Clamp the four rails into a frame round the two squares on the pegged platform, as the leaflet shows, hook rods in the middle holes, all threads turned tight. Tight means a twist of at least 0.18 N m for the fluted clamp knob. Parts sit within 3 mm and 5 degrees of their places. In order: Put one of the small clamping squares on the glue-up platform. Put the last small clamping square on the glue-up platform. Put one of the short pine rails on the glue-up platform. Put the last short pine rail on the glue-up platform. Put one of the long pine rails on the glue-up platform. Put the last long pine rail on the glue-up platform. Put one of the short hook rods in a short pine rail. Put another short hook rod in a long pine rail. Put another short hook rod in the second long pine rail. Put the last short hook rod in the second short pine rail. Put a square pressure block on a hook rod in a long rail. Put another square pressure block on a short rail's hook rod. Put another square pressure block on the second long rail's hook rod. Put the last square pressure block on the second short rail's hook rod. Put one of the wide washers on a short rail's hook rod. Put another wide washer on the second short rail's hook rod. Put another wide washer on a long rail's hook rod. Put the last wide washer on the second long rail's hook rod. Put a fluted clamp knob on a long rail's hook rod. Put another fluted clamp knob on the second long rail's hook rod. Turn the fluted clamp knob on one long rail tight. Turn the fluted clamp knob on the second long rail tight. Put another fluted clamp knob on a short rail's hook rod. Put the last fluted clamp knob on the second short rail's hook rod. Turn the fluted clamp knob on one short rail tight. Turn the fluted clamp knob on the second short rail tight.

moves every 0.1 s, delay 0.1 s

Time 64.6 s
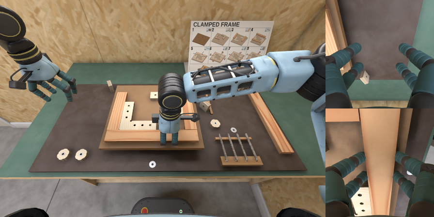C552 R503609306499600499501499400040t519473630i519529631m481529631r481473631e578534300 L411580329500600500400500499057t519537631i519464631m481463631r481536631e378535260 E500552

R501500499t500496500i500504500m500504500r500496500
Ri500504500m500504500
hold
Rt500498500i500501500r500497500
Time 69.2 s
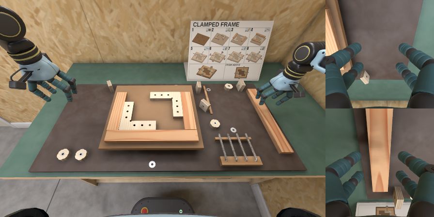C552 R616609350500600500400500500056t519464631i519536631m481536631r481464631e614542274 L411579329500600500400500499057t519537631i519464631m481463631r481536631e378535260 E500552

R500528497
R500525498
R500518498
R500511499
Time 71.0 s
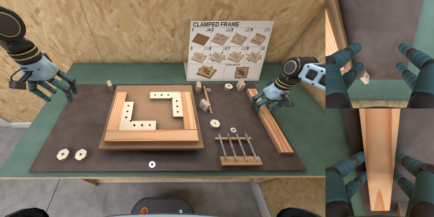C552 R616621349500600500400500500038t519473630i519528631m481528631r481473630e614546275 L411579329500600500400500499057t519537631i519464631m481463631r481536631e377535260 E500552

R490489500500497500500i500469488m500469488r500530488
R481483502500493500500t500518494e497491503
R466477505500487500500r500529489e494488508
R454474508500483500500m500470488e491487510
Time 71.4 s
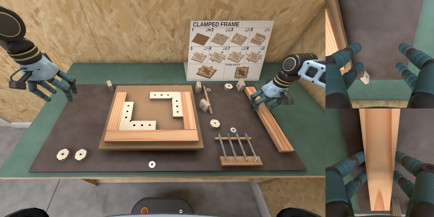C552 R611617350500600500400500494039t519473630i519528631m481528631r481473630e613545275 L411579329500600500400500499057t519537631i519464631m481463631r481536631e377535260 E500552

R443473511500479500500e486487516
R437473512500476500500
R434475512500475500500
R433477512500475500500
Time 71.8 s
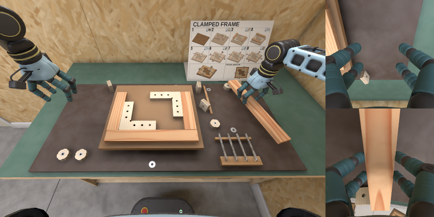C552 R591608354500600500405500469039t519473630i519528631m481528631r481473630e610540279 L411579329500600500400500499057t519537631i519464631m481463631r481536631e378535260 E500552

R432480512500474500500
R432483512500474500500e466492528
R431485512500474501500e462493528
R430487513500474501500e457495528
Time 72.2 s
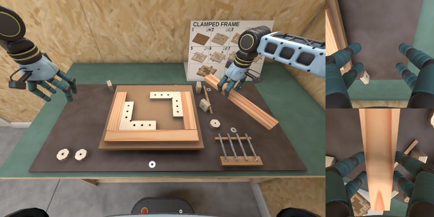C552 R567601359501600500420501440039t519473630i519528631m481528631r481473630e600537288 L411579329500600500400500499057t519537631i519464631m481463631r481536631e378535260 E500552

R430490513500474501500e453498527
R431492512500474500500
R431495512500474500500
R432497512501474500500
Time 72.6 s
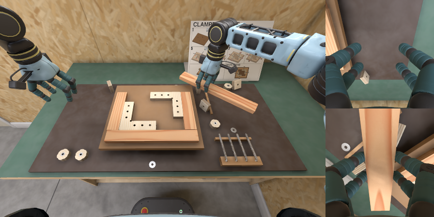C552 R543598363501600500443500418039t519473630i519528631m481528631r481473630e585536297 L411579328500600500400500499057t519537631i519464631m481463631r481536631e378535260 E500552

R437500511501476500500
R446501509501479501500
R461501507501485501500
R475501504501490500500
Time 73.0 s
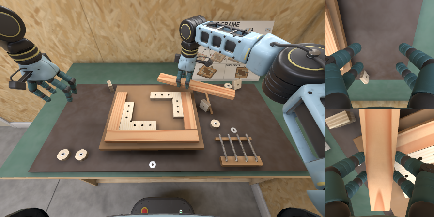C552 R521598367500600500469500405039t519473630i519528631m481528631r481473630e565539303 L411580328500600500400500499057t519537631i519464631m481463631r481536631e378535260 E500552

R489500502
hold
R501499499
hold
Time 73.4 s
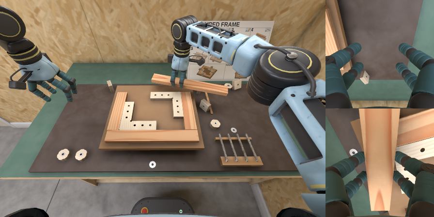C552 R516599369500600500475501403039t519473630i519528631m481528631r481473630e557541303 L412580328500600500400500499057t519537631i519464631m481463631r481536631e378535260 E500552

R501499498
hold
hold
R502499498
R503499497
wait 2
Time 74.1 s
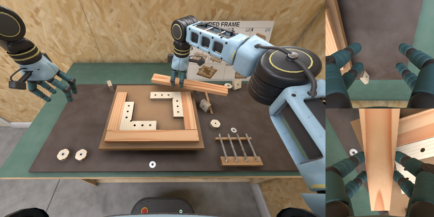C552 R516599369500600501475501403039t519473630i519528631m481528631r481473630e558540303 L411580328500600500400500499057t519537631i519464631m481463631r481536631e378535260 E500552

hold
Rt500518495i500469487m500469487r500530488
hold
B500500505
B499499518
B499498536
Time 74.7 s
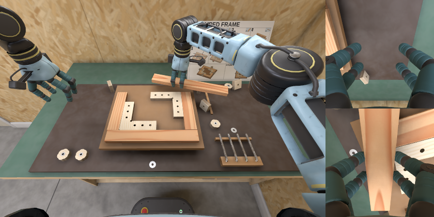C552 R516599368500600501474501403039t519473630i519528631m481528631r481473630e558540303 L411580328500600500400500499057t519537631i519464631m481463631r481536631e378535260 E500552

B498498551
B498498559
L500499498 B498498560
B498498553
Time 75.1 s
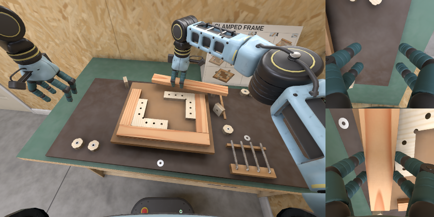C552 R516599368500600501474501403039t519473630i519528631m481528631r481473630e558540303 L411580328500600500400500499057t519537631i519464631m481463631r481536631e378535260 E500552

B499498540
B499499523
hold
hold
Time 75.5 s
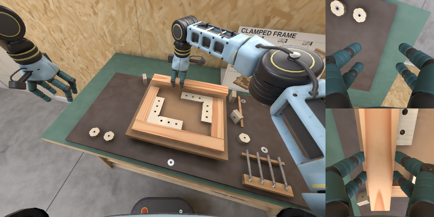C552 R517598368501600501474501403039t519473630i519528631m481528631r481473630e558540303 L412579328500600500400500499057t519537631i519464631m481463631r481536631e378535260 E500552

hold
hold
hold
R500502499
R500506501
